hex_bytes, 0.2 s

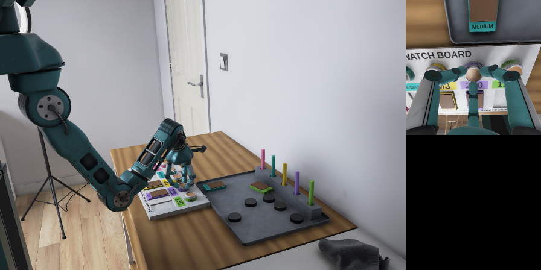R -107 575 1145, 1 100 1, -20 1 -98, 30, tips 0 -24 151, 20 12 151, -19 11 150. Base. Camera 618, -2 32 95, 100 6 0

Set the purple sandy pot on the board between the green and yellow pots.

8038047D6800800800E60800800800800800800800800800800800800
